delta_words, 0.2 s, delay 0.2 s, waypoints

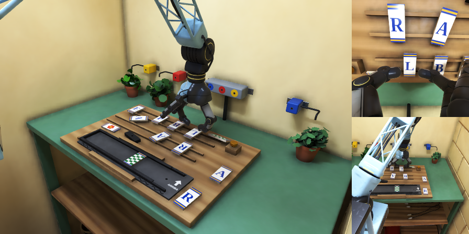R 67 450 823, -1 100 1, -75 -2 66, 38, tips 0 -34 158, 30 125 157, 0 28 160, -30 123 158. Camera 1330, 0 45 89, 100 -1 0

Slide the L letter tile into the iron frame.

R down 3 ccw 1 close 3t500503500i500499500m500501500r500501498
